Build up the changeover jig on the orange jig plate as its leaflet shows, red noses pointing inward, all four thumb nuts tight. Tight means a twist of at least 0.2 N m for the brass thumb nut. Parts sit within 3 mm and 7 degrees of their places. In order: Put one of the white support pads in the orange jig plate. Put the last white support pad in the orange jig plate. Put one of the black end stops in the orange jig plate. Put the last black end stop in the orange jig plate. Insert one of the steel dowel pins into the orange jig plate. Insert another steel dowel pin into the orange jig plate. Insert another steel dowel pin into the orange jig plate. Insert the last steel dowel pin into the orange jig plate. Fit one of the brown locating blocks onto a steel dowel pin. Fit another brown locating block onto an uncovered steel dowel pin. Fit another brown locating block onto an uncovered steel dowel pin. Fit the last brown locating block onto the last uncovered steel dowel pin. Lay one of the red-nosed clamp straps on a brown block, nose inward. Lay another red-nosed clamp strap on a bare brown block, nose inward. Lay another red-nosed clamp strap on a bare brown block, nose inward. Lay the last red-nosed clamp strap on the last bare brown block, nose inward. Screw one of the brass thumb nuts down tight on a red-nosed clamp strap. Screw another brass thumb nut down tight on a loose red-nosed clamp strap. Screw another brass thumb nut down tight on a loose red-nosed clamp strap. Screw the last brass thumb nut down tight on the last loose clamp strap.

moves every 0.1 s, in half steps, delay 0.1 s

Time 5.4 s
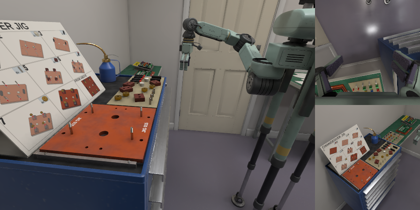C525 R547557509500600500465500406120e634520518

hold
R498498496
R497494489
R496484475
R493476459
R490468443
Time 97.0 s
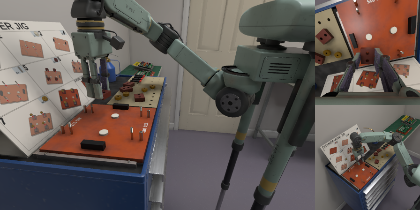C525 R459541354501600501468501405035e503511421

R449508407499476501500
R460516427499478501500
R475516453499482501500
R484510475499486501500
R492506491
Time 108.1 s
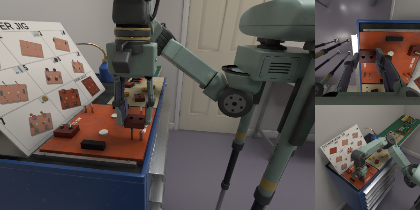C525 R490544328500600500401500511043e500511414

hold
hold
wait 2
R499504501
R500510503500502500500
R501512501
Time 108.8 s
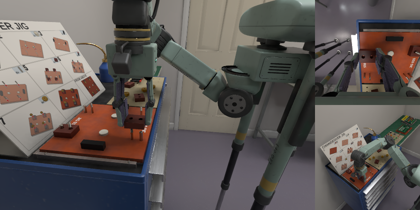C525 R490544329500600500401500511043e499512414

R500510500
R499508499
R500510500
R500510500
R499510501
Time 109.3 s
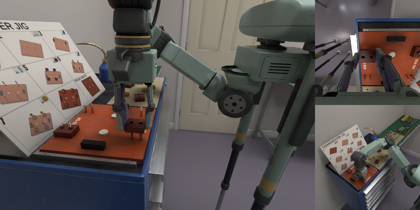C525 R491547329500600500401500512043e499513414

R500510500
R500510500
hold
hold
hold
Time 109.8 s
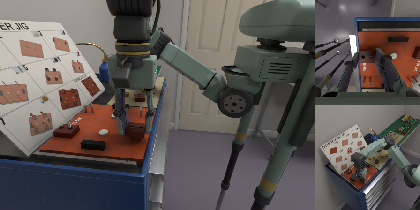C525 R490549329500600500401500512043e499514415

R500510500
R500520500
R500522500
R500518500
R500512500
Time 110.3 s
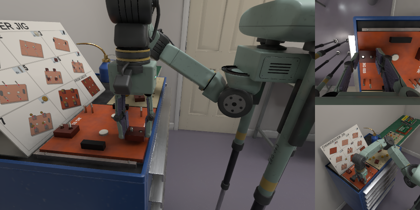C525 R490552329500600500401500512043e498515415

R500506500500500500510
R500502500500500500508
hold
hold
hold
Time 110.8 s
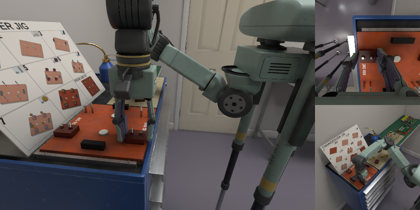C525 R490554329500600500401500512051e498516416

hold
R500494500
R500488500
R500476500
R500468500
R500462500
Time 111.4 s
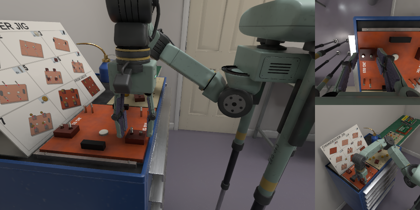C525 R490551329500600500401500512051e498515415

R501464501500498500494
R499472510500496500500
R497482524500494500500
R496490550500490500500
R494498573500486500500
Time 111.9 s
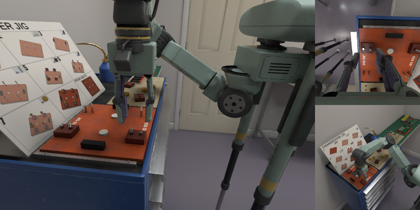C525 R490543332500600500400500508045e500512416

R492500600500484500500
R490500617500484500500e541524595
R489500624501486499500e558516600
R490500628501486499500e576504598
R490500628501484499500e585502591
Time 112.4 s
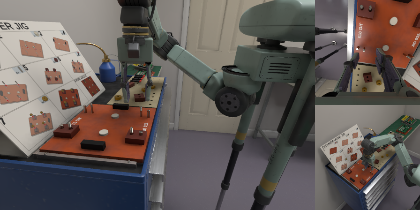C525 R488543361500600499400500494045e509519438

R490502622503484500500e587502580
R491512607503486500500e582500565
R494522585503486500500e565506550
R495522557500488500500e541510532
R496516531500492500500e526502515
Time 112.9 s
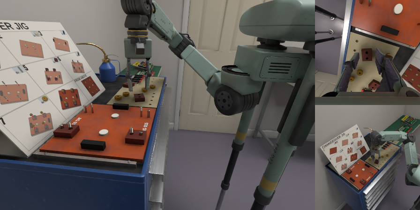C525 R486546389500600500402500481045e530520458

R498508511e520488505
R500504503e514482499
hold
hold
hold
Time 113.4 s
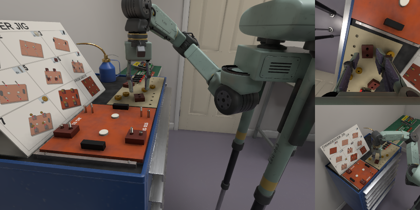C525 R486548391500600500402500478045e535519460

R501512499500498500500
R501526499
R500530500
R500526500
R500520500
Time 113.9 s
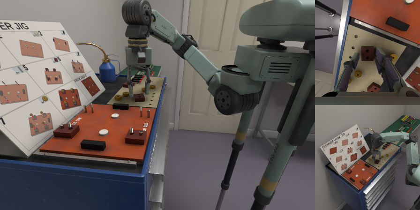C525 R486553391500600500403500477045e535521461

R500514500
R500510500
hold
hold
R500500500500500500481
hold
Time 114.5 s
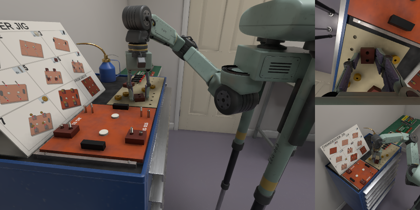C525 R486556391500600500403500477045e535523462

hold
hold
hold
hold
hold
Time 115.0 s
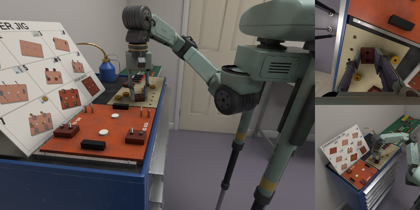C525 R486556391500600500403500477035e535523462

hold
hold
hold
R500492500
R500484500
R500468500
